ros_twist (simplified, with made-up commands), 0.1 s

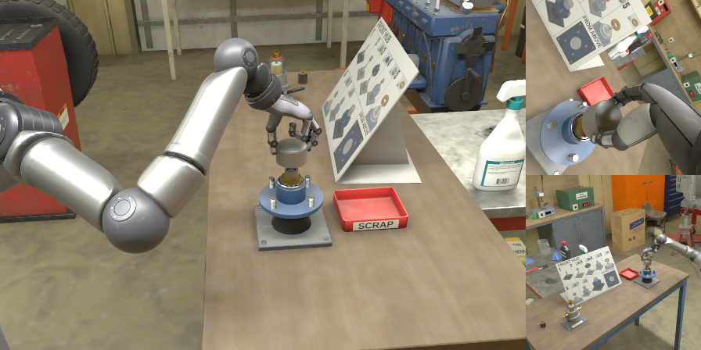R 385 -480 182, 0 0 -100, 78 -62 0, 48, tips 13 9 105, 20 69 105, 6 70 105, -8 36 47. Base. Camera -306 -914 619, 69 50 -52, 57 -82 -3

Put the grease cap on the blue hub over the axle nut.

twist: {linear: {x: 0.000, y: 0.000, z: 0.000}, angular: {x: 0.00, y: 0.00, z: 0.00}}
gripper: {position: 0.034}
thumb: {thumb_x: 0.000, thumb_y: 0.000, thumb_z: 0.000}
index: {index_x: 0.000, index_y: 0.000, index_z: 0.000}
middle: {middle_x: 0.000, middle_y: 0.000, middle_z: 0.000}
ring: {ring_x: 0.000, ring_y: 0.000, ring_z: 0.000}
cmd_vel: {linear: {x: 0.000, y: 0.000}, angular: {z: 0.00}}
